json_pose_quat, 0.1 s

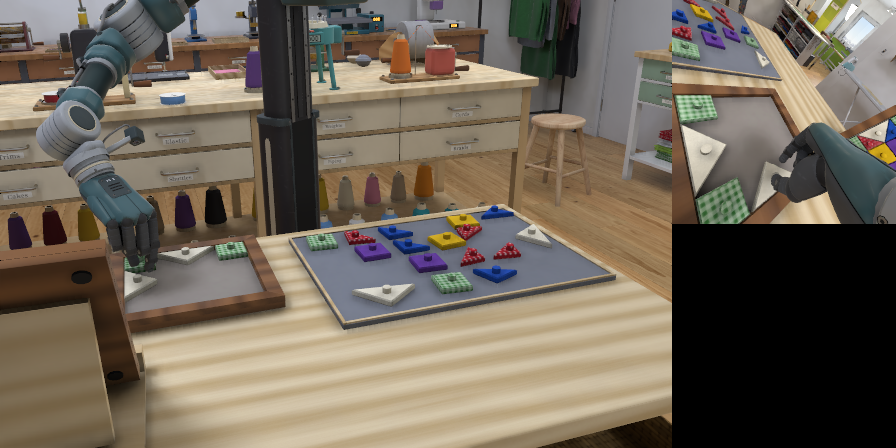R 215 -642 57, 3 0 -100, 100 8 3, 9, tips 15 30 125, 15 64 126, 7 43 70, -10 42 63, -22 40 57. Base. Camera 1032 -1111 458, -62 70 -36, 76 66 -2
{"arm": {"position": [0.215, -0.642, 0.057], "rotation": [0.009, 0.680, 0.733, 0.012], "gripper": 0.009, "thumb": [0.015, 0.030, 0.125], "index": [0.015, 0.064, 0.126], "middle": [0.007, 0.043, 0.070], "ring": [-0.010, 0.042, 0.063], "little": [-0.022, 0.040, 0.057]}, "base": [0.000, 0.000, 0.000]}

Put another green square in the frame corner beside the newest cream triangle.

{"arm": {"position": [0.228, -0.602, 0.062], "rotation": [0.005, 0.720, 0.694, 0.010], "gripper": 0.008, "thumb": [0.015, 0.031, 0.125], "middle": [0.007, 0.043, 0.073], "ring": [-0.010, 0.042, 0.064], "little": [-0.021, 0.040, 0.058]}}
